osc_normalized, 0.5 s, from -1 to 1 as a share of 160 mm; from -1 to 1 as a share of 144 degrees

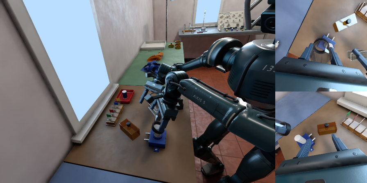R 508 -186 145, 67 36 -65, 47 -88 0, 70. L 508 -16 166, 28 -7 -96, -21 -98 1, 53. Base. Camera 669 368 603, -18 -82 -54, -96 28 -10

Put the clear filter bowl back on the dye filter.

[0.044, -0.430, 0.094, 0.003, -0.005, -0.118, -0.27, -0.033, -0.236, -0.202, 0.014, 0.100, 0.086, 0.26, 0.000, 0.000, 0.000]
